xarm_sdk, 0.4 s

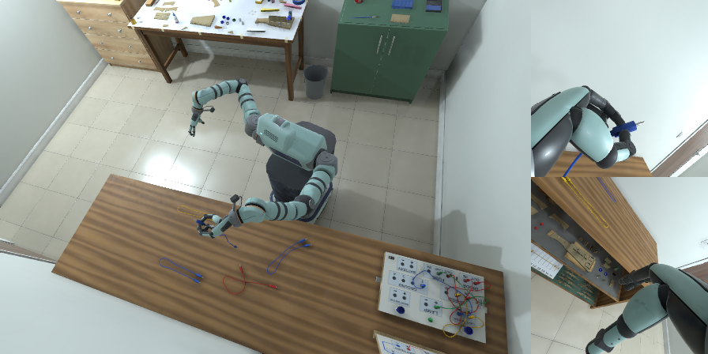R 244 -552 191, -1 -15 -99, 100 -1 -1, 81, tips 13 -10 103, 18 89 104, 3 90 105. L 717 21 563, 27 -96 -9, -96 -28 0, 3, tips 15 -26 91, 16 -44 93, 5 -38 51. Base. Camera 771 469 1446, -32 -35 -88, -55 83 -13
right.set_servo_cartesian([244.3, -552.2, 190.8, -179.2, 8.5, 89.5])
right.set_gripper_position(850)
right.move_thumb(12.6, -10.4, 103.3)
right.move_index(17.8, 89.0, 104.3)
right.move_middle(3.4, 89.6, 105.3)
left.set_servo_cartesian([716.9, 20.8, 562.8, -178.9, -85.0, -75.1])
left.set_gripper_position(27)
left.move_thumb(14.6, -26.1, 90.8)
left.move_index(15.6, -44.3, 93.0)
left.move_middle(5.4, -38.1, 51.5)
base.move(0.0, 0.0, 0.0)

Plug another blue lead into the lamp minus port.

right.set_servo_cartesian([244.1, -551.5, 191.3, -179.2, 8.5, 89.5])
left.set_servo_cartesian([697.6, 86.0, 575.6, -179.4, -85.0, -74.9])
left.set_gripper_position(0)
left.move_thumb(16.5, -38.7, 84.9)
left.move_index(18.5, -31.6, 84.1)
left.move_middle(5.4, -38.1, 52.5)
base.move(-0.1, 0.0, 0.0)
